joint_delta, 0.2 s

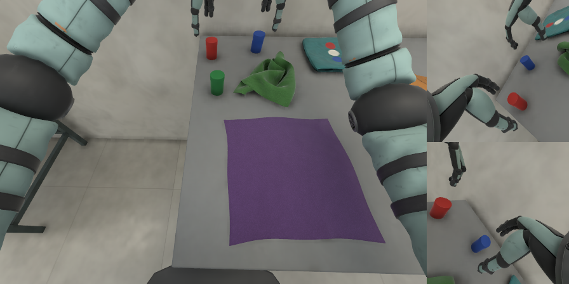R joints 100 32 -16 61 66 -103 46, 793 -151 121, 14 2 -99, 97 19 14, 69, tips 13 -2 105, 18 80 106, 3 80 105. L joints 110 33 -42 61 81 -90 49, 766 26 121, 13 -6 -99, -91 39 -14, 68, tips 13 1 104, 18 -80 105, 4 -80 105. Torso joints 58. Base. Head 0 35. Camera 292 0 314, 51 0 -86, 0 -100 0

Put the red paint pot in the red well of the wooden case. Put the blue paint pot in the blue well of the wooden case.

R507493494468485532477499t500500500i500500500m500500500 L502485498469489520479501t500500500i500500500m500500500 B500500500 E501500
